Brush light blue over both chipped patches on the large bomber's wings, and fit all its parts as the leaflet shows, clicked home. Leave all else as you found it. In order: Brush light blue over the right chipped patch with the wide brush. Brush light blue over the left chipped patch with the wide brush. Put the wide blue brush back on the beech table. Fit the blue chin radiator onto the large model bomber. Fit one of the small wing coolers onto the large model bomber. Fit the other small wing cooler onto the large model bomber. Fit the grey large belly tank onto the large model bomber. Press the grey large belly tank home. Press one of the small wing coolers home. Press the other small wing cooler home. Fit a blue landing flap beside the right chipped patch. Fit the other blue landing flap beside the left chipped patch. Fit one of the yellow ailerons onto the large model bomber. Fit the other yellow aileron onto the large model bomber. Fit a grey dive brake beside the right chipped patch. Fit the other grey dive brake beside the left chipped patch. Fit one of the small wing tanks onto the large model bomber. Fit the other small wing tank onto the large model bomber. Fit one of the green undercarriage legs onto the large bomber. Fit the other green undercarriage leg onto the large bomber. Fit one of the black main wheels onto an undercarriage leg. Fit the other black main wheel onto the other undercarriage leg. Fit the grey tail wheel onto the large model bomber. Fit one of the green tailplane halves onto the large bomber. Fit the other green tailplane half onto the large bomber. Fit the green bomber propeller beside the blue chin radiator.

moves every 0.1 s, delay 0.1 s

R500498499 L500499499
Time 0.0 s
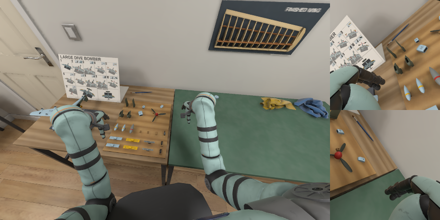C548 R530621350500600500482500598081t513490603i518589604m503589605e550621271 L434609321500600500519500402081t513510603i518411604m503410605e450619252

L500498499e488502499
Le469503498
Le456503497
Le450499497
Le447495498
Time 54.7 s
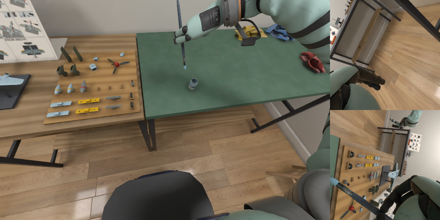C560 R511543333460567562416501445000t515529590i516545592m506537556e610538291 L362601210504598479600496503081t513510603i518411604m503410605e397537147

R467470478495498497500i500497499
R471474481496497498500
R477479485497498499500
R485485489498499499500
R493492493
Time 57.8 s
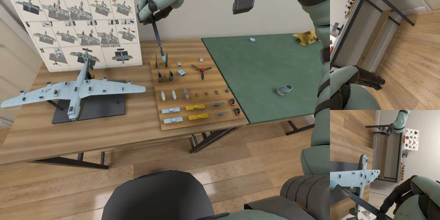C560 R494529322461574555418500442000t515529591i516545593m506537556e597526302 L363601209505598479600496503081t513510603i518411604m503410605e401537147

B513558501
B512554500
B510550500
B509544500
B509538500
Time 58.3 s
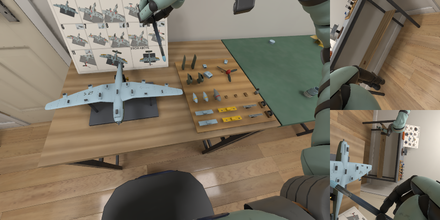C560 R494529322461574555418500442000t515529591i516545593m506537556e596525302 L363601209505598479600496503081t513510603i518411604m503410605e400537147

B507532500
B505526500
B504519500
B503512500
hold
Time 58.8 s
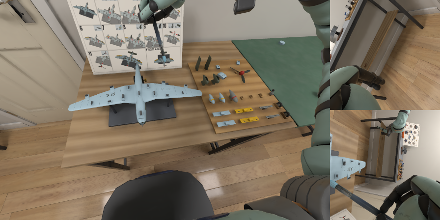C560 R494529322461574555418500442000t515529591i516545593m506537556e595526302 L363601209505598479600496503081t513510603i518411604m503410605e399537147

hold
hold
hold
hold
hold
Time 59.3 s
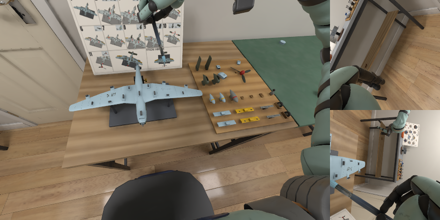C560 R493529322461574555418500442000t515529591i516545593m506537556e593526302 L362601209504598479600496503081t513510603i518411604m503410605e397537147

R501505501e497513505 L501504499e500505502
R502515502499500500500e495528511 L501512500499500500500e502513504
R501522502e494536515 L501519501e506520505
R500523501e494536515 L501520501e510522504
R501516499e495529512 L501517499e512520501
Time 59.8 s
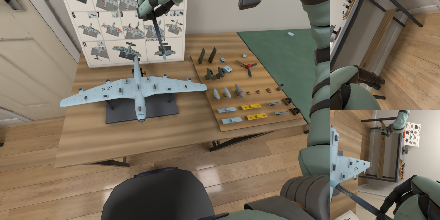C563 R494528318461575554418499442000t515529591i516545593m506537556e592527301 L363599205505597478600496503081t513510603i518411604m503410605e399533144

R502507495e497519509 L500511497501500500500e510515500
R502498493501500500500e498507504
R501496496501500500500
hold
hold
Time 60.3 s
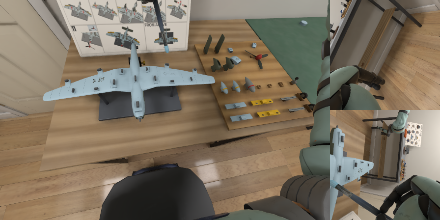C565 R496523313461574555418500443000t515529591i516545592m506537556e592527300 L364596201505598479600496502081t513510603i518411604m503410605e404532140

hold
R493499498
R483499495
R473499493
R465499492
